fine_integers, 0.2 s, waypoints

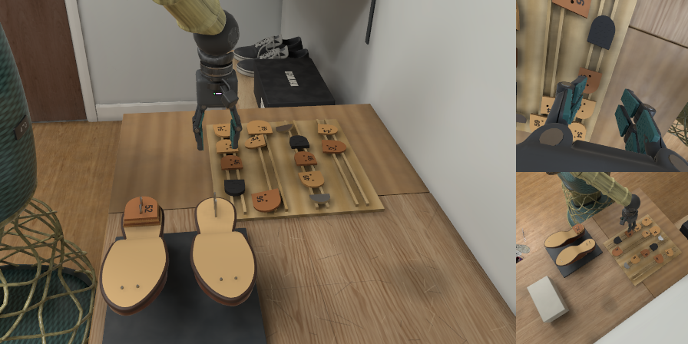R 597 42 84, -1 -1 -100, -99 -17 1, 60. Base. Camera 694 -889 655, -1 82 -58, 100 3 3
59707,4155,8390,23912,-20184,-29,6000,0,0,0

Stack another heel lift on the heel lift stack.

60583,7024,7072,23973,-20248,-28,5999,6,1,0
